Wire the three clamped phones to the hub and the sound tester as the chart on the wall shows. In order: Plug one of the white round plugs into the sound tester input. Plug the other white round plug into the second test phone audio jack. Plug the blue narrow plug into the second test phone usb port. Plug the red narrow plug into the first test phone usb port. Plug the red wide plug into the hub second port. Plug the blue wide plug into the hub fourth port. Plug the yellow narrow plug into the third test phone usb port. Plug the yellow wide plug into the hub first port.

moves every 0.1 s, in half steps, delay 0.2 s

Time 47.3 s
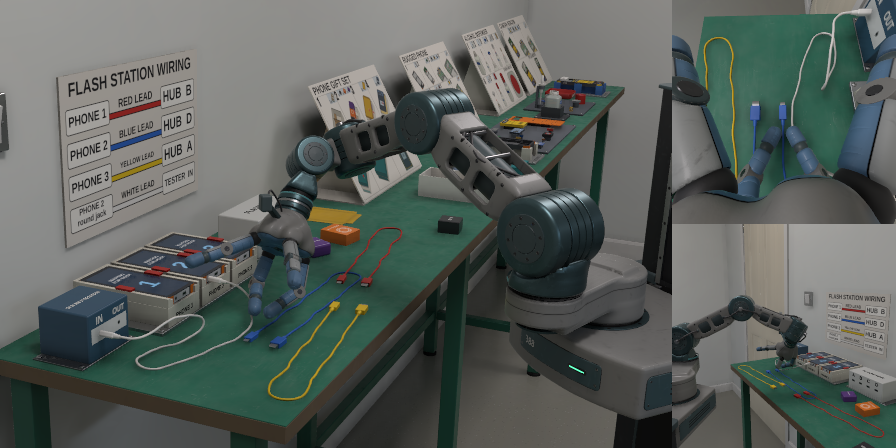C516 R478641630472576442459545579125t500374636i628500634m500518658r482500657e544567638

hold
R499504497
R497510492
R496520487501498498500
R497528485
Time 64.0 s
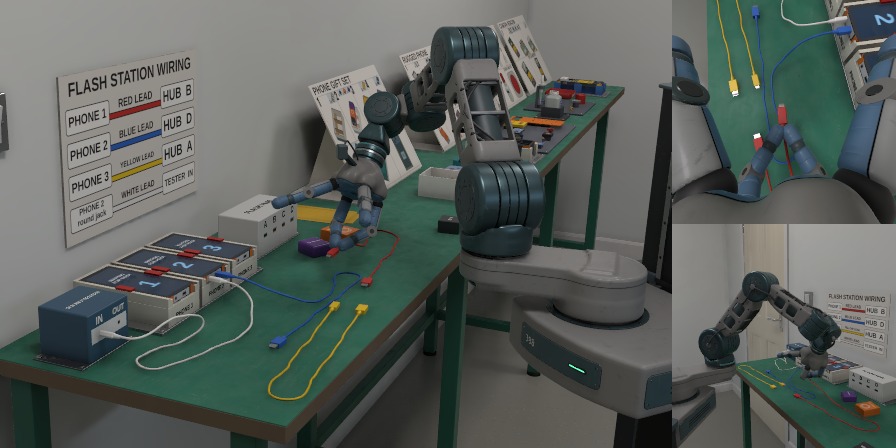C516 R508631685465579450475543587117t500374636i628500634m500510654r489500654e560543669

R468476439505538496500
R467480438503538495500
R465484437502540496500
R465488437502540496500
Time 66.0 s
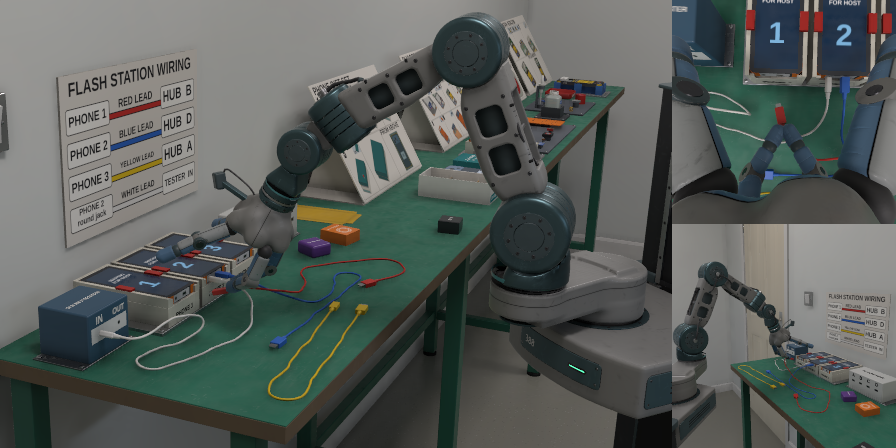C516 R465634634456588518584534542116t500374636i628500634m500508653r490500654e551536605

R495506502
hold
hold
R496500503503504504500
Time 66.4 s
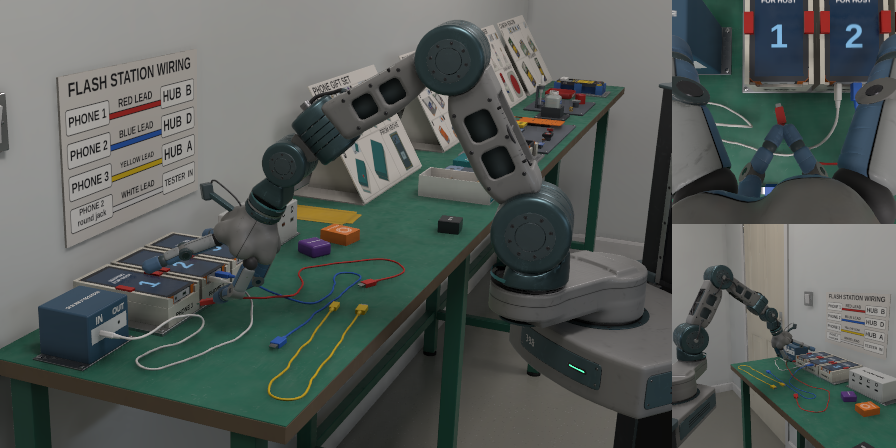C516 R461638634456588518585534540116t500374636i628500634m500508653r490500654e546538606

R494502504504510509500
R489502503505516516500
R486502506507522522500
R482502504507522522500m500486491
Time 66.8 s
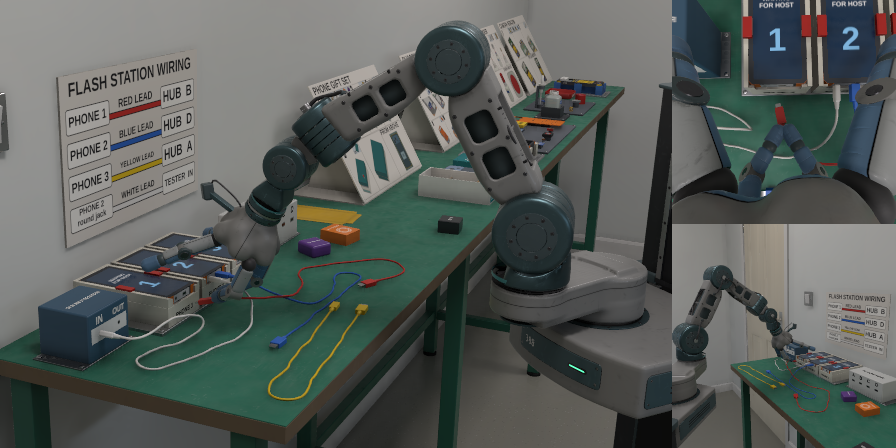C516 R460638635454586522585537537116t500374636i628500634m500508653r490500654e546539604

R480502503508520520500
R481500506504514513500m500485490
R484498505503506508500
R487498507501502503500
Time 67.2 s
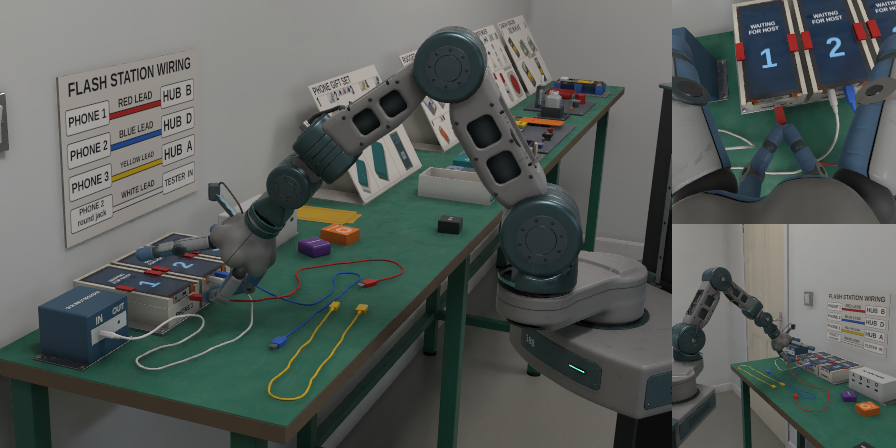C516 R456638636446577533584548526116t500374636i628500634m500508653r490500654e544541601

R488496505
hold
R490498506
hold
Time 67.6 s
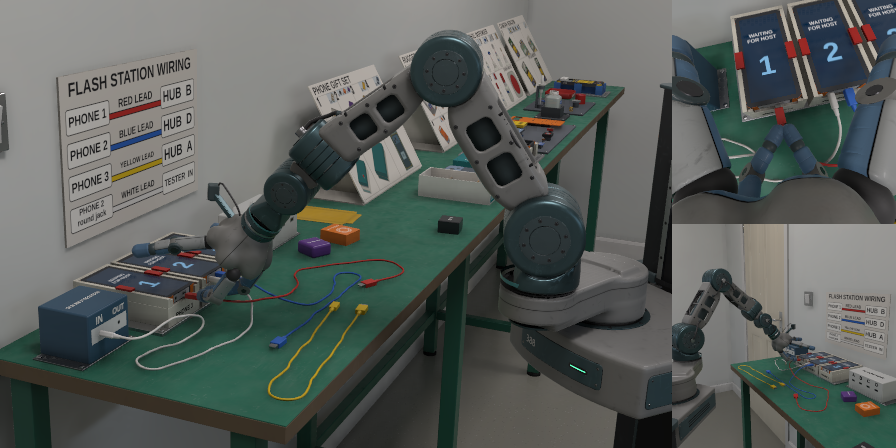C516 R455638636446577534584549525116t500374636i628500634m500508653r489500654e543541600

hold
R495500504
R501500503
hold
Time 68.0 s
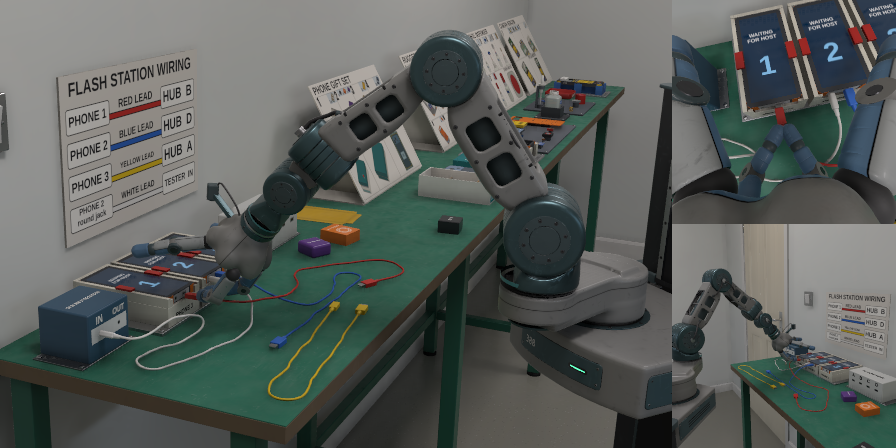C516 R455638636446577534584549525116t500374636i628500634m500508653r490500654e543541600

R497500505
R494500508
R491498509
hold
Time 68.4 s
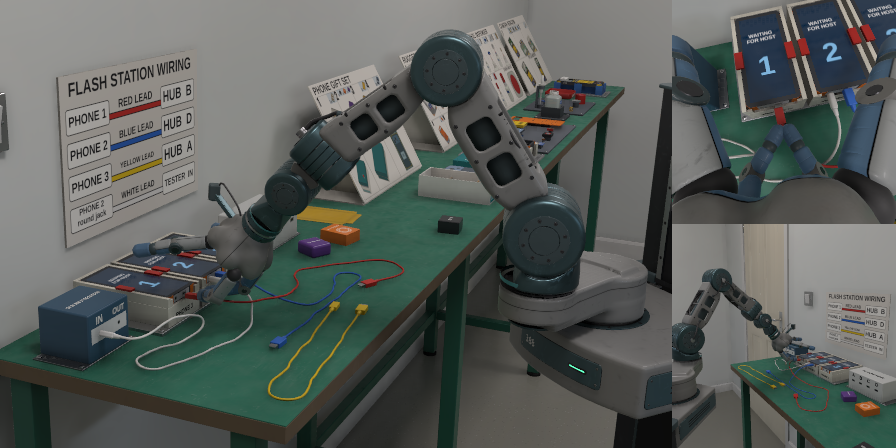C516 R455638637445576534584549525116t500374636i628500634m500508653r489500654e543541600

hold
R497500505
R501500503
R500500504
R499500506
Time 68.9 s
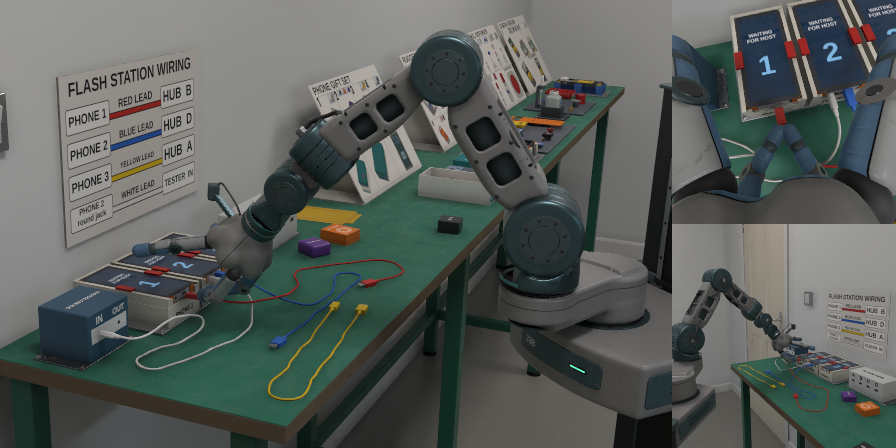C516 R455638637445577534584549525116t500374636i628500634m500508653r490500654e543541601

R495498509
R491498509
hold
hold
